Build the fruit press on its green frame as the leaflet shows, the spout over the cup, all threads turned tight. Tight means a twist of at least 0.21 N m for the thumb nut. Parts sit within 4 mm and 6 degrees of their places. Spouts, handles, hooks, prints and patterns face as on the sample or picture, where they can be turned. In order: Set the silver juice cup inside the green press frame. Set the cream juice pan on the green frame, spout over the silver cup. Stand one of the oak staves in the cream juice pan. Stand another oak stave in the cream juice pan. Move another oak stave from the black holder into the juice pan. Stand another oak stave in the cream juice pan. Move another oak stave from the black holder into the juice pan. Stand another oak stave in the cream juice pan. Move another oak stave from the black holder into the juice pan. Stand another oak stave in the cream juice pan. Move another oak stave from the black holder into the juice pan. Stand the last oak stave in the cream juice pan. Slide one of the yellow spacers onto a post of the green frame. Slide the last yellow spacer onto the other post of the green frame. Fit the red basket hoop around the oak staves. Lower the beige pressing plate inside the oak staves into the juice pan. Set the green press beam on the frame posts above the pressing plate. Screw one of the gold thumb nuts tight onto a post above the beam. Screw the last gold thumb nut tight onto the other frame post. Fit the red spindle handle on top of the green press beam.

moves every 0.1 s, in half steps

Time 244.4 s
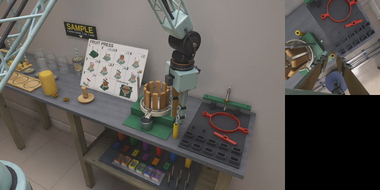C534 R533654440500600500530500405036e471477401

hold
hold
R500518500
R499536499
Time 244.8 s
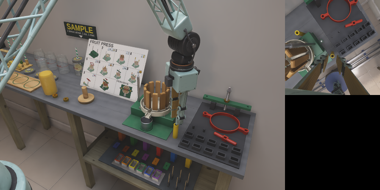C534 R533657440500600500530500405036e471477402

R500550500
R500552500
R500542500
R499528501
